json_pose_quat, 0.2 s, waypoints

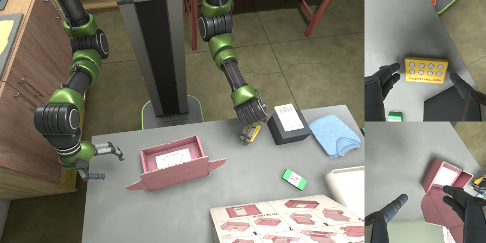R 503 -190 180, 8 44 -90, -59 75 31, 70, tips 0 -44 145, 12 43 146, -12 43 147. L 381 346 27, 9 9 -99, -74 67 0, 100, tips 0 59 146, 12 -58 147, -12 -58 147. Base. Camera 708 51 819, -46 1 -89, 12 99 -5
{"right": {"position": [0.503, -0.190, 0.180], "rotation": [0.108, -0.294, 0.928, 0.202], "gripper": 0.070, "thumb": [0.000, -0.044, 0.145], "index": [0.012, 0.043, 0.146], "middle": [-0.012, 0.043, 0.147]}, "left": {"position": [0.381, 0.346, 0.027], "rotation": [0.057, -0.404, 0.913, 0.023], "gripper": 0.100, "thumb": [0.000, 0.059, 0.146], "index": [0.012, -0.058, 0.147], "middle": [-0.012, -0.058, 0.147]}, "base": [0.000, 0.000, 0.000]}

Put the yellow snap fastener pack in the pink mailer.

{"right": {"position": [0.504, -0.191, 0.180], "rotation": [0.109, -0.294, 0.928, 0.200], "thumb": [0.000, -0.044, 0.146]}, "left": {"position": [0.381, 0.345, 0.021], "rotation": [0.058, -0.403, 0.913, 0.023], "middle": [-0.012, -0.059, 0.147]}}
